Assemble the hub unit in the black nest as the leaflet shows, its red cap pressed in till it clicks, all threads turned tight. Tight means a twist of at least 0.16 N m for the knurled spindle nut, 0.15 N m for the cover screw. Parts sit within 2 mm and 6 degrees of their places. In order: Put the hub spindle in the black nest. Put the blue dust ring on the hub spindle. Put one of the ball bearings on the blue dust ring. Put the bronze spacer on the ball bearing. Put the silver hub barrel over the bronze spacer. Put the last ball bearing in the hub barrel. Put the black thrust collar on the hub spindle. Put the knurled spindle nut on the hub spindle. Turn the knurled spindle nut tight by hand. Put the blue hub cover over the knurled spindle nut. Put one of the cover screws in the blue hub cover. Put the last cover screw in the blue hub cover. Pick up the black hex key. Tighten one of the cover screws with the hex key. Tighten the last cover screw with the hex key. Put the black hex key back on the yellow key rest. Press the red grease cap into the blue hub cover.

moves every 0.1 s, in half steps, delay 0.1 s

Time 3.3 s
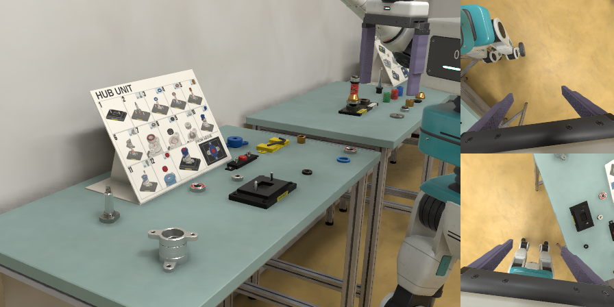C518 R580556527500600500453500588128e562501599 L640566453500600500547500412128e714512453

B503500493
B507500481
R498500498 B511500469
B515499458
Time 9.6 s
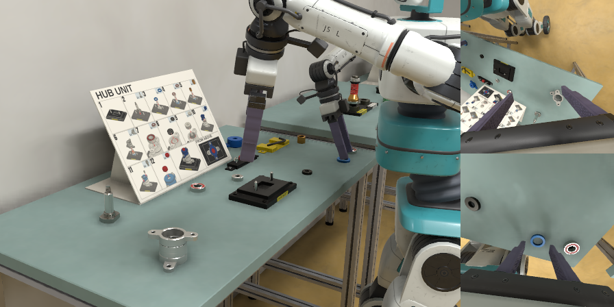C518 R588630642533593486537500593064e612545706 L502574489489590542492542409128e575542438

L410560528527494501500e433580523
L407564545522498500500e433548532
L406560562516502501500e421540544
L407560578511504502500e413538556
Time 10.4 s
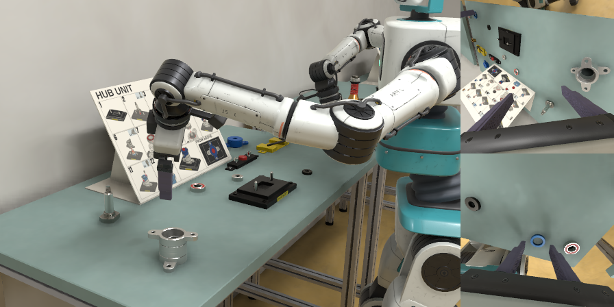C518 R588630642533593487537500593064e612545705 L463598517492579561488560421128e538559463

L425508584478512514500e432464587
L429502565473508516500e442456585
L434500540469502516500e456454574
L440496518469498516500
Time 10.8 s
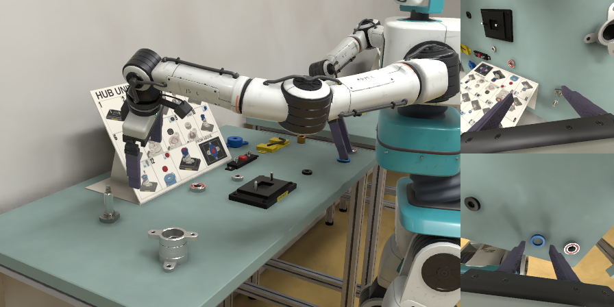C518 R588630642533593487537500593064e612545705 L448601534489588547476543413128e525550482

Re500502500 L444490503469496516500e477456558
L446480494469496516500e484452554
Re498498500 L449470490471496518500e489458547
L457466488477496517500e493466536
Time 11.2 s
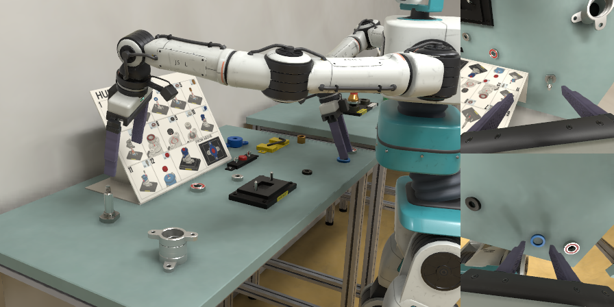C518 R588631642533593487537500593064e612545705 L436598534477594525474518405128e522540495

L463464489480496514500e496470533
L471470487484496511500e497478527
L478476494488498511500e499482515
L487486495
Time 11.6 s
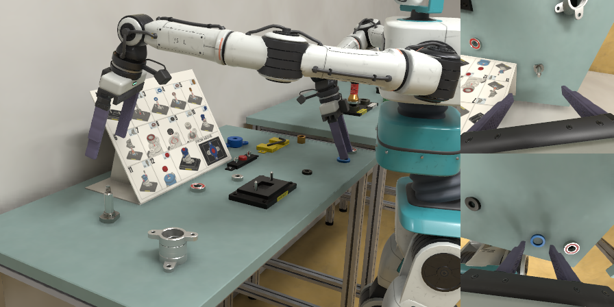C518 R588630642533593486537500593064e612544705 L428590532467594511475503403128e521535500

L495492497496500503500
hold
hold
hold
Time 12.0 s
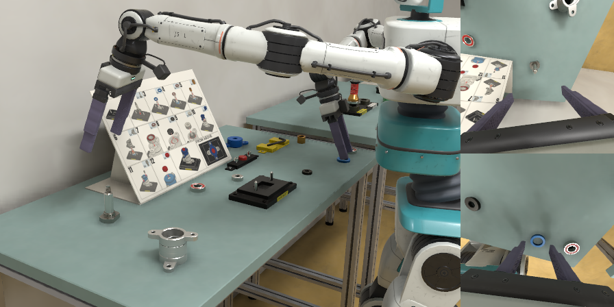C518 R588630642533593486537500593064e612545705 L427589531465593508475499403128e521534501

L500520500502500500460
L500546500502500500460
R500500500 L498576500500500500460
L498594500500500500460
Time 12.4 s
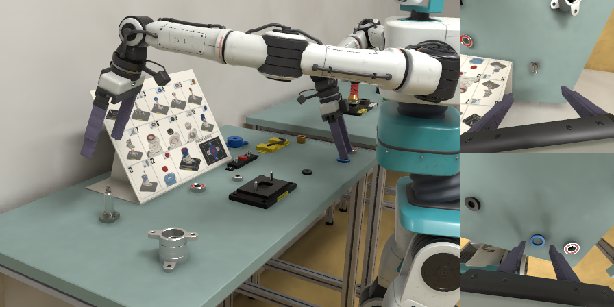C518 R588630642533593486537500593064e612545705 L427596531465593509475500403107e521539499

L500582500500500500460
L500556500500500500460
L500526500
hold
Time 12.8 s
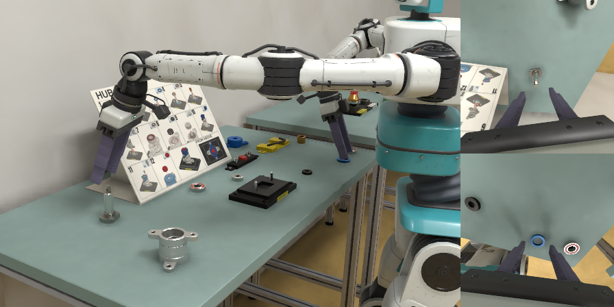C518 R588630642533593487537500593064e612545705 L427611531466593509475500403048e520546499

hold
L502500500
hold
hold
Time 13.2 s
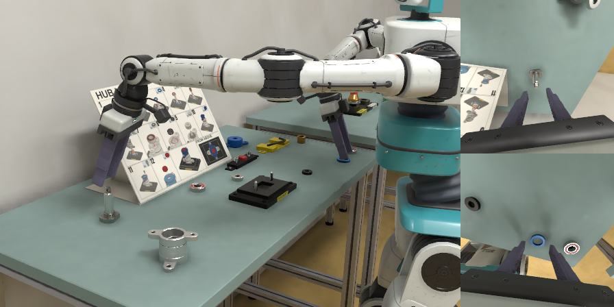C518 R588630642533593486537500593064e612545705 L427611531465593509475500403048e520546499

hold
L500512500
L500528500500498500500
L500544500
L500550500500498502500
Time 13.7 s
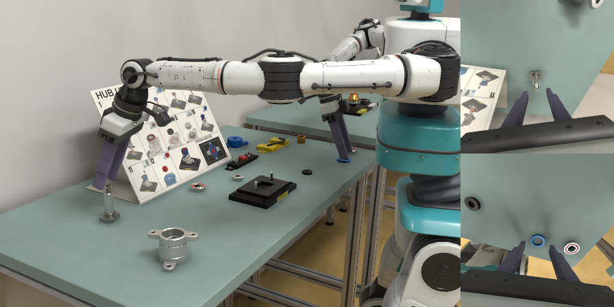C518 R588630642533593486537500593064e612545705 L427615531465593509476500403048e520548499

L502544500e500512498
L502530498e498508500
L500514500
hold
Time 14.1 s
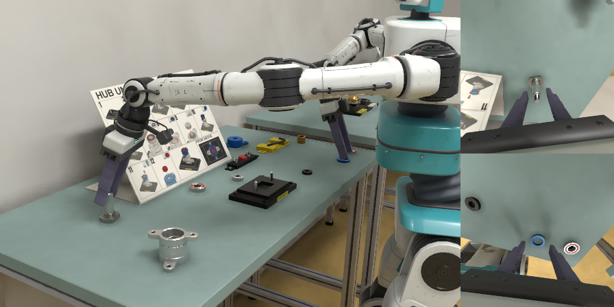C518 R588631642533593487537500593064e612545706 L427624531465593508477500403048e521551499

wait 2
L500500500500500500460
L500500500500500500460
L500500500500500500460
hold
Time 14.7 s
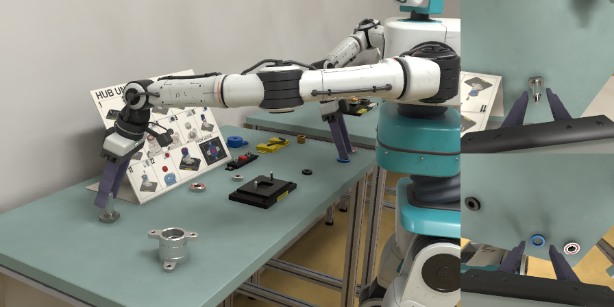C518 R588630642533593486537500593064e612545706 L427624531465593508477500403048e521551499

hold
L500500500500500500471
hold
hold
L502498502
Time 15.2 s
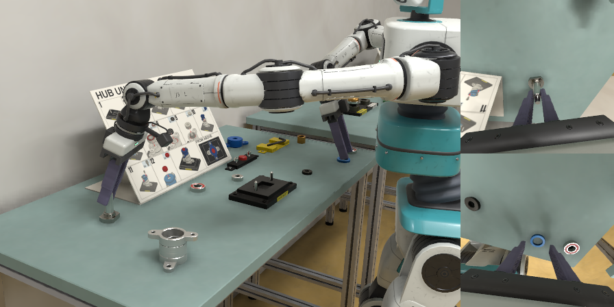C518 R588630642533593486537500593064e612545706 L427624531465593508477500403019e521551499

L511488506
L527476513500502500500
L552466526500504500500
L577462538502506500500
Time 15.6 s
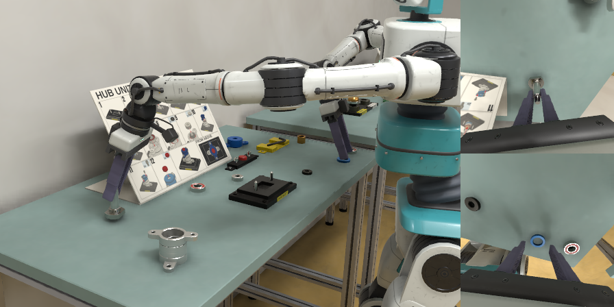C518 R588630642533593486537500593064e612545706 L433620534464593509475500403021e522548491

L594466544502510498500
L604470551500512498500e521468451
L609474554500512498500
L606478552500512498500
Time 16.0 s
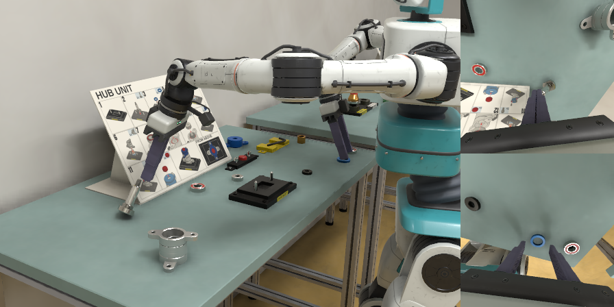C518 R588630642533593486537500593064e613545706 L456613545464593512468500405000e527541479

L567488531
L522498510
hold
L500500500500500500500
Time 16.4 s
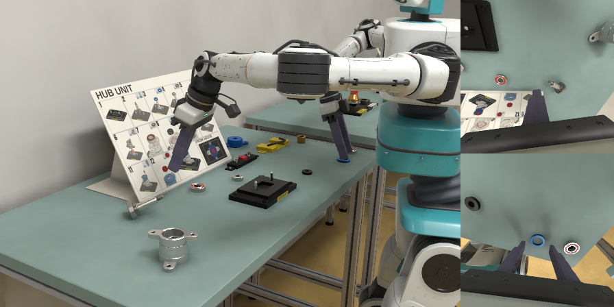C518 R588630642533593486537500593064e613545706 L464611549465593513465500406000e528540477

hold
hold
L490510492502490508540
L480522484505478517540
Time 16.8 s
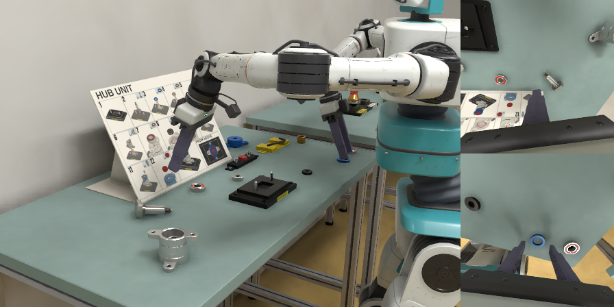C518 R588630642533593486537500593064e613545706 L463612548462592512468499405000e528541477

L470532473507460533540
L462536465506442550540
L464542464501436557525
L471542469497440556500
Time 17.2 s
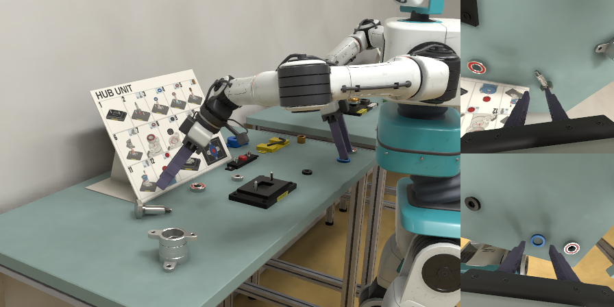C518 R588630642533593487537500593064e613545706 L456620541433574494507498400049e527548478

L482534479496454542500
L489526488497470527500
L496514493496486513500
hold
